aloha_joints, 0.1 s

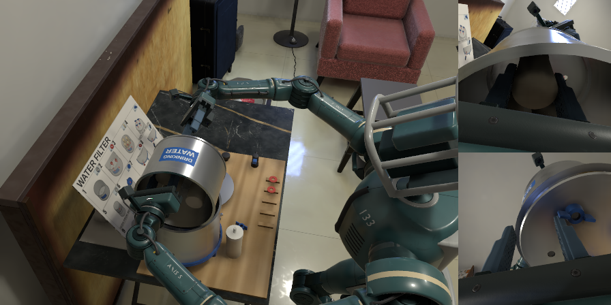R joints 97 41 -93 64 4 67 -26, 578 -111 1122, 0 100 2, 50 2 -86, 50. L joints 85 26 -78 59 -11 56 -60, 606 -3 1080, 3 -100 4, -91 -1 41, 46. Torso joints 290. Base. Camera 333 682 1836, 12 -72 -69, -98 -20 3
[1.480, 0.453, -1.355, 1.031, -0.188, 0.980, -1.049, 0.42, 1.699, 0.716, -1.623, 1.115, 0.063, 1.176, -0.459, 0.46, 0.290, 0.000, 0.000, 0.000]

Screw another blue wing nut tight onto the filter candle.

[1.483, 0.451, -1.359, 1.026, -0.190, 0.992, -1.048, 0.33, 1.702, 0.656, -1.611, 1.001, 0.059, 1.220, -0.458, 0.45, 0.290, 0.000, 0.000, 0.000]
